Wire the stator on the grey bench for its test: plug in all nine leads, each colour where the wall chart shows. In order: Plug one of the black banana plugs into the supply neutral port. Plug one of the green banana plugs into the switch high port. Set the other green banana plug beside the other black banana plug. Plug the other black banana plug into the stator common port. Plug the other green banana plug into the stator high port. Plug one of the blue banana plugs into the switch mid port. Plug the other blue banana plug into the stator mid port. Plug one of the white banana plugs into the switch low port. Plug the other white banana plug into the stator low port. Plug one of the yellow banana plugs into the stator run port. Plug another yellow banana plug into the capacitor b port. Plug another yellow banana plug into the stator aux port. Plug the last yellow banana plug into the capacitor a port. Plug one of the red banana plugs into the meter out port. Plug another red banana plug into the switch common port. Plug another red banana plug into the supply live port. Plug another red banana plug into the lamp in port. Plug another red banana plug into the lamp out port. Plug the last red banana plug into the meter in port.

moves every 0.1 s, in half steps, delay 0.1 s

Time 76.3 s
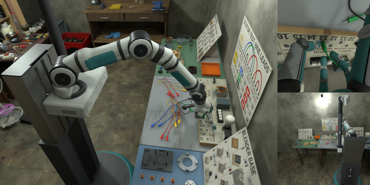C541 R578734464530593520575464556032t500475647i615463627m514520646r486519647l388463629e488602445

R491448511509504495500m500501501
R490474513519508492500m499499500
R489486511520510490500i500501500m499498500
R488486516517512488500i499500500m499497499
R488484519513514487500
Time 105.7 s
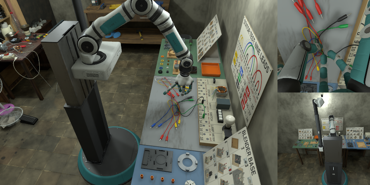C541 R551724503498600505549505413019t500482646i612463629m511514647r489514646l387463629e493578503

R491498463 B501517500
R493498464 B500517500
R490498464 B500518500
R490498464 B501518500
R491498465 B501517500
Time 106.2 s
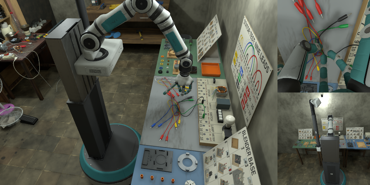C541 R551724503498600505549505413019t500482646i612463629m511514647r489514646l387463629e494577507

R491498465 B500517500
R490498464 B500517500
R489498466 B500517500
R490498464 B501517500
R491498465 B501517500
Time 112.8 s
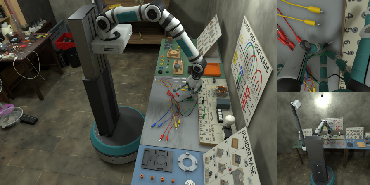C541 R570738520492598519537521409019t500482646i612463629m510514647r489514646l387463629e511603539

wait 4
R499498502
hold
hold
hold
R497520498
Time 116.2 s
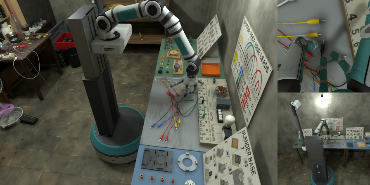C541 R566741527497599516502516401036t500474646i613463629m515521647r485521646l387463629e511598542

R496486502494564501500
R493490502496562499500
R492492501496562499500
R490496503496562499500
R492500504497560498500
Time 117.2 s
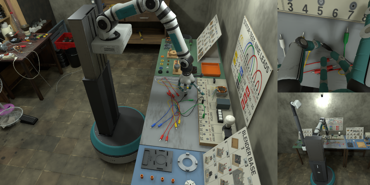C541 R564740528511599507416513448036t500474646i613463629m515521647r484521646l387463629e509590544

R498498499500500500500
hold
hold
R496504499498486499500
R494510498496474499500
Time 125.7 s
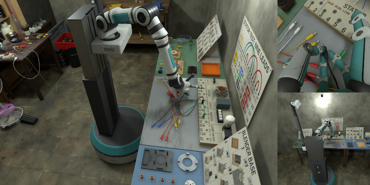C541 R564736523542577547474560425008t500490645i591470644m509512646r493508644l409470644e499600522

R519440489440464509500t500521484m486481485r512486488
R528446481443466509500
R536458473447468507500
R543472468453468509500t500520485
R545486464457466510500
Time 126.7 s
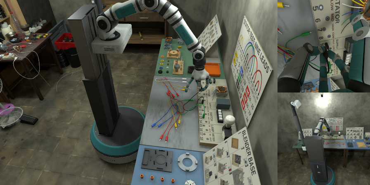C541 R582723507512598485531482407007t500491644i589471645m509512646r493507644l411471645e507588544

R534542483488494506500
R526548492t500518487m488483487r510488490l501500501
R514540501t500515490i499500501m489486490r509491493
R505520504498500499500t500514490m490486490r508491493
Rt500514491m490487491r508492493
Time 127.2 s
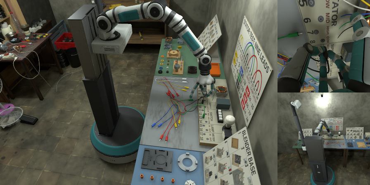C541 R589733504509597478536476410007t500491644i589471645m509512646r493508644l411471645e514602545

R498498499
hold
hold
R497498500
hold
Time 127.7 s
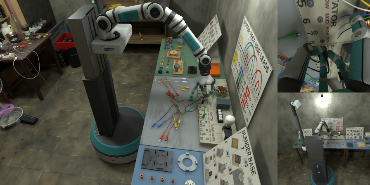C541 R590733504509597477536475410007t500490645i588471646m509512646r493508644l412471646e514603546

R497500500t500517488i501500499m488484488r510489491l499500500
R497508498501500498500t500518487
R497514498r510489490
R497512498
R497510500t500519487m487483487r511488490l500500499
R497512500500500500500t500521484m486481485r512486488
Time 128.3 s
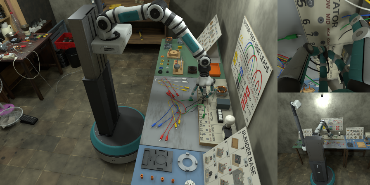C541 R589736504510597478535476410007t500491644i587472646m509512646r493507644l410471645e514604545

R499514502t500524481m484479482r514484485
R499514502t500525479m483477480r514483484
R499514502
R500512503t500525480l500500501
Rt500524481
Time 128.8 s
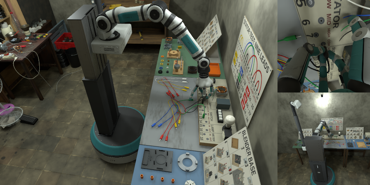C541 R589737504512597479535476410005t500492643i584473647m508512646r493506643l411471645e514605544

hold
hold
R499512502
R498516503
R499520504
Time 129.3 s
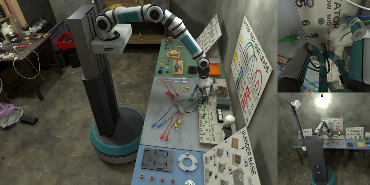C541 R589738504512597479535476409005t500492643i583474647m508513646r493506643l411471645e514606544

R498526506
R498528509
R500528510
R498526506
R496528502
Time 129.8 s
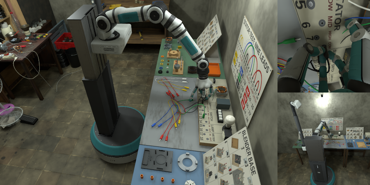C541 R589740504513597479535476409005t500492643i578476649m507513646r493506643l411471646e514607544

R495530506
R494532511
R495532509
R498532506
hold
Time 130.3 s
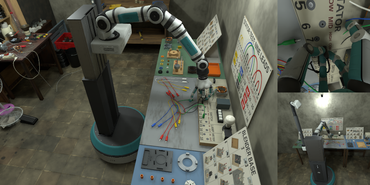C541 R589741504513597479535475410005t500493643i578480649m507513646r493506643l411471646e515608544

hold
R498510503t500523482i505495498m485476481r514485486l499500499
R497500500t500515489i515491494m490482487r509491492l493498496
R497498500t500499499i520490491m499495496r501503500l484495490
Rt500487503i524488488m505504500r495512503l483494489
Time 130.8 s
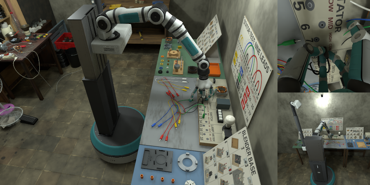C541 R589741504511597478535476409005t500492643i580480649m507513646r493506643l410471645e515609545

R498496503t500485503i531485481m506506500r493514504l485495490
R499492504t500485504i530482479m505506501r491516505l489496491
R499486504t500494502i530482477r489515506
R499478507502496501500t500500501i526479477m501501501r491510504l497499497
R500464510504496508500i526482476r491507503
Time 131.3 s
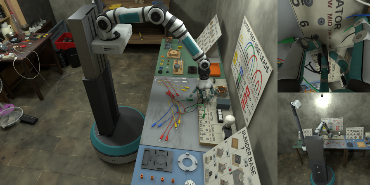C541 R589740503509597477533475409030t500476647i596478644m513519646r490518645l389464631e515608544

R503450510508498519500t500501499i526479474
R501442508512498527500i529480471r494501502l497499497
R499442507515498532500i526481472r497500501
R496444505516498535500i523483473r500498500
R490442497513498533500i500500501r504495498
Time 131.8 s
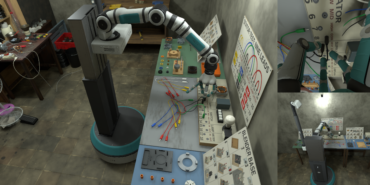C541 R588729504488598484535489407035t500477646i618460623m514518647r481524649l389464630e516611545

R484440495507500521500i494505508r505495498
R481442495502502507500t500498500i493506509m501502499r503498498
R483464499497512498500t500497500i495504506m502503500r501501499
R486490505493526492500l499500499
R487506507494540488500
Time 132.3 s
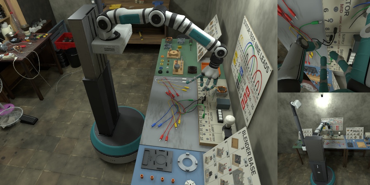C541 R585715503474596489532498405033t500476646i614462627m514519646r485520647l388463630e515611544

R485508509492550484500
R483508509491556483500
R483506509491558483500
R483508509492560484500
R483510509495560484500
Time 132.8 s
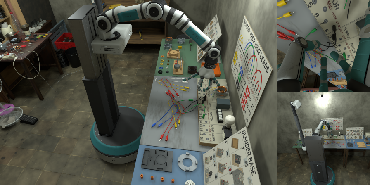C541 R581718505483598491485489402036t500474646i613463629m515521647r485521647l389464631e512600544

R483510509499560482500
R484510508502562481500
R484512508502562484500
R484512508501560486500
R484512508501560486500
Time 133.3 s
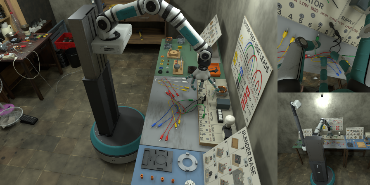C541 R578721508495600496431494427036t500474646i613463629m515521647r485521647l389464631e509593543

R485512509504560485500
R485514509505560486500
R487514507504560488500
R488512506503554490500
R489512507503548490500
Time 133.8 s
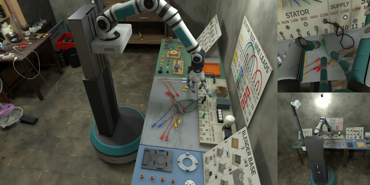C541 R575725510507600499403506477036t500474646i613463629m515521647r485521647l389464631e506589542

R491510505503538492500
R492512504504528495500
R485532509502516497500
R476552514501506498500
R478554516
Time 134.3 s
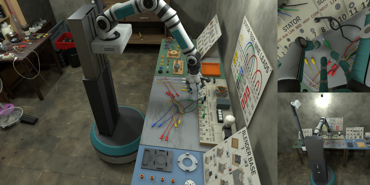C541 R572731512512599498401512510036t500474646i613463629m515521647r485521647l389464631e506589541

R483544512
R488524506
R494506501
R497498500
hold
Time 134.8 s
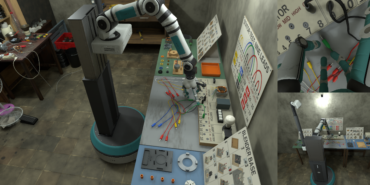C541 R569740514512599498401512510036t500474646i613463629m515521647r485521647l389464631e508594541

R500500500
R502516491496494499500
R503532487491488498500
R502536491493490499500
R500530497496496499500
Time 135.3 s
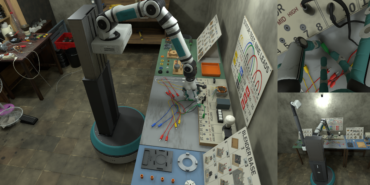C541 R569745513513599495401513504036t500474646i613463629m515521647r485521647l389464631e509597540

R496522499
R493516499t500501500m499498500r501499500
R496508499t500504500m497496500r503496500
R497508500m497496500r502498501
Rt500504500m497497500r502498501
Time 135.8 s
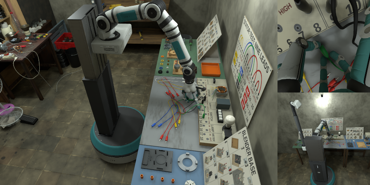C541 R569749512513599494401513503031t500476646i613463629m514519646r486518646l389464631e511601540

R500508500t500501500m499500500r499501501
R503506500500500500500t500502499i496502504m499500499r500501500l501500500
Rt500501499i494502505r500501500l502501502
R503506500t500503499i494502505m499498499r501499500l503501502
R500504500504502498500i494502505l501500501
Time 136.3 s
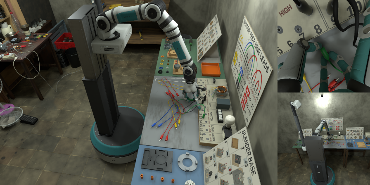C541 R569750512513599494401513503026t500479646i611464631m512517645r488517645l392465634e511602540

R500504500508502496500i494502505l501500501
R500504500509502495500l503501503
R497504500509500489500l502501501
R494504501508496483500r500499500
R494502501505494481500m498499500l500500499
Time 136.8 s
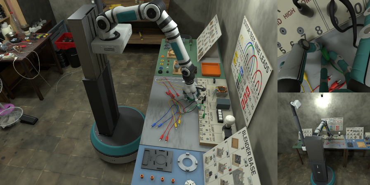C541 R570749512520598497402520504024t500480646i611464631m512516645r489517645l395466636e510601538

R496502499499496484500l504501502
R496502499499496489500i494502505l504501503
R497502500499494492500i494502505l503501502
R497502500496492492500i494502504l501501501
R494502501496494492500
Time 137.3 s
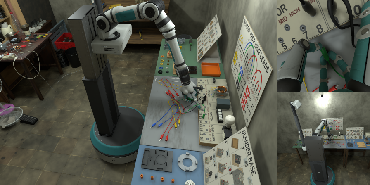C541 R570749512532595496405532499022t500480646i605466636m511515645r488515645l398467638e508599537

R494502501502494491500m500500501
R494502498507494488500t500502499r501502501
R493502499508496483500
R494500498505496484500
R497502498500498490500
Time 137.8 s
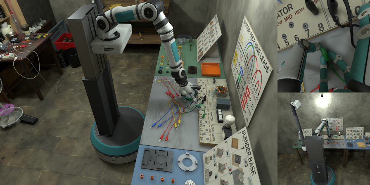C541 R569749512542591500409542495021t500480645i602467637m511514645r489515645l398468638e507599534

hold
R499502502501500498500r502502501
hold
hold
R497500500500498490500m500501500r501501500
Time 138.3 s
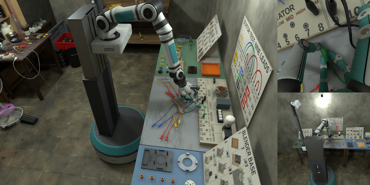C541 R569749512545589501411545495021t500480645i601467638m511514645r489514645l398468638e506599533

R496500499499498482500t500501500r500501500
R494500498500500477500t500499500r499500500
R494500498500500477500
R493500499498498470500
R493500499497498465500
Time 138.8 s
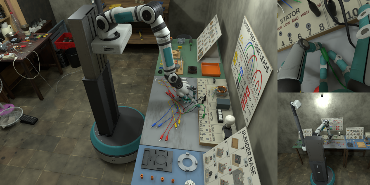C541 R569749512559581501420559493021t500479646i601467638m511514645r489514644l398468638e505601530

R491500498499498462500
R491500498500496464500t500501500r500503501
R494502498500498477500
R497502498500500490500r500506502
hold
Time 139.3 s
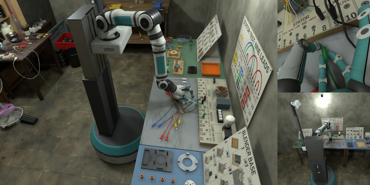C541 R567748512578563502438578492019t500480645i601467638m511513645r488510643l398468638e503608523

R500502500m501501501r501508503
Rr501509503
Rt500500501i512496491m501503502r500509504l489496491
Rt500503501m498499501r502503503
Rm498499501
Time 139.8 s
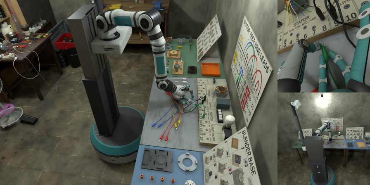C541 R567748512578562502438578492020t500480646i607465634m511514646r488511644l394466635e503609523

Rt500504500i503499497r503501502
Rt500504498m498498499r502502500l499500500
Rt500510494i497501503m494493495r506497496l502501502
Rt500516489i494502505m490489490r509492491l506502505
Rt500513491m491490491r508493493
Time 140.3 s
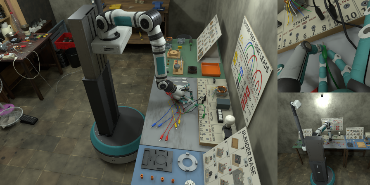C541 R567748512578562502438578492010t500487644i612464630m509511645r491508644l389464630e503609523

Rt500512492i494502505m491489491r508493494l506502505
Ri494502505l506502505
Ri494502505r508494495l506502504
Ri494502504l506502504
Ri494502504l507502504
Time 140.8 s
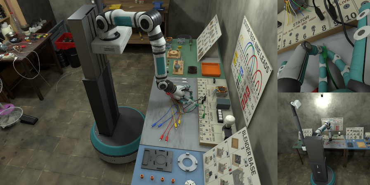C541 R568748512579562502439578492007t500489643i602467638m508510644r492507642l398467638e503609523

Rl507502504
Ri495502503m491488491l507502504
hold
Ri496501502l505501503
Ri496501502r508495495l505501503
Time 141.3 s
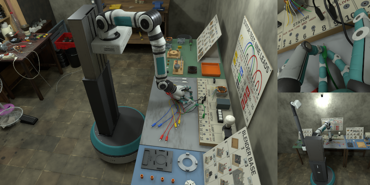C541 R568748512579562502439578492007t500489643i595469642m508510644r492507642l406470643e503609523

hold
hold
Rt500511493i497501501
hold
hold
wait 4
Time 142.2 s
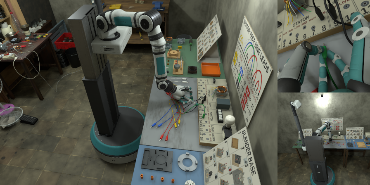C541 R568748512579562502439578492007t500489643i590471645m508510644r492507642l411471645e503609523

hold
hold
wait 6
Rt500510494i499500500m491487491
hold
Rt500513492m490485488r509493493
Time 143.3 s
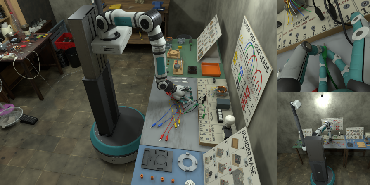C541 R568748512579562502439578492007t500489643i589471645m508510644r492507643l411471645e503609523

R503482500t500515490m489484487r510492492
R507466501t500516489m488483486r511491492
R507466501488492506500r510491492
R506474502474484510500
R507474501463474515500m487483486
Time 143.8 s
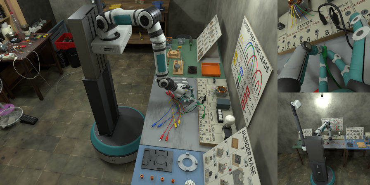C541 R569743512578563501437577487007t500489643i589471645m509510644r493507642l411471645e502604524

R506474502456468521500
R506470502453464524500
R508468503452460526500
R507470501452460529500
R509470502452458529500
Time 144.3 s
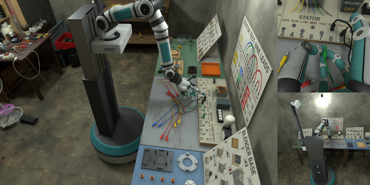C541 R571737512564576495437550441007t500489643i589471645m509509644r493507642l411471645e503592532

R509470502457456530500
R509470502461454531500t500518487m488486488r510490491
R509470502464452530500
R510470500465452531500
R510472500469452534500
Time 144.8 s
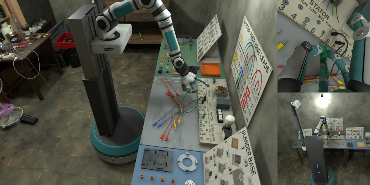C541 R573729512545588486463504407006t500489643i589471645m508510644r493507642l411471645e503583542

R513472503471452534500
R516476502473452535500
R519478502475450536500
R520484500477450536500
R522490502483452535500
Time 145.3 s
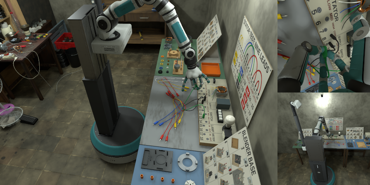C541 R577723512524594477513473405006t500489643i589471645m508510644r493507642l411471645e505581549

R522496502488458531500
R519502502490466525500
R522518502492478517500
R529538502497490508500
R528548504
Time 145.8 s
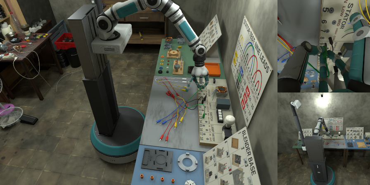C541 R582724512508596472552472420006t500489643i589471645m508510644r493507642l411471645e511589552

R519546502
R509528502
R502510501
hold
hold
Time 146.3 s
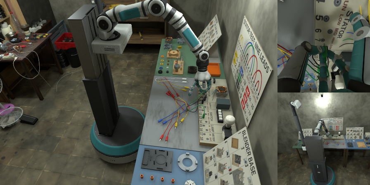C541 R587733513507596471553472420006t500489643i589471645m508510644r493507642l411471645e515600552

hold
hold
hold
hold
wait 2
R496504495507500508500t500520485m487483486r511488489
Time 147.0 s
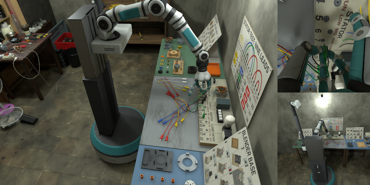C541 R587733513507596471553472420006t500489643i589471645m508510644r493507642l411471645e515600552

R497512490513500513500t500522483m486482484r512486487
R498512493511500509500m485481484
R498506499t500522483
R499502502
R497502500
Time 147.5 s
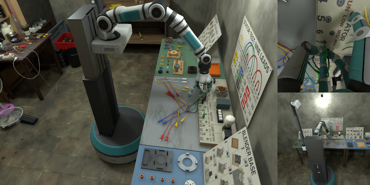C541 R587736512501598478555481419006t500489643i589471645m508510644r493506642l411471645e516604549

R498506499
R498508499
R497508500
R498508499
hold
